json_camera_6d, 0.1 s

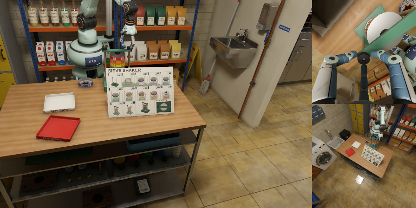R -183 -394 1533, -9 81 57, -56 -52 64, 39, tips 0 -28 146, 24 13 147, -24 14 147. Base. Camera 879, 8 -82 -57
{"arm": {"position": [-0.183, -0.394, 1.533], "rotation": [-0.821, 0.265, -0.506, -0.564, -0.518, 0.643], "gripper": 0.039, "thumb": [0.000, -0.028, 0.146], "index": [0.024, 0.013, 0.147], "middle": [-0.024, 0.014, 0.147]}, "base": [0.000, 0.000, 0.000]}

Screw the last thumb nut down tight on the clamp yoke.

{"arm": {"position": [-0.184, -0.394, 1.533], "rotation": [-0.836, 0.251, -0.488, -0.541, -0.525, 0.657], "gripper": 0.030, "thumb": [0.000, -0.024, 0.146], "index": [0.020, 0.011, 0.147], "middle": [-0.020, 0.011, 0.147]}, "base": [0.000, 0.000, 0.000]}
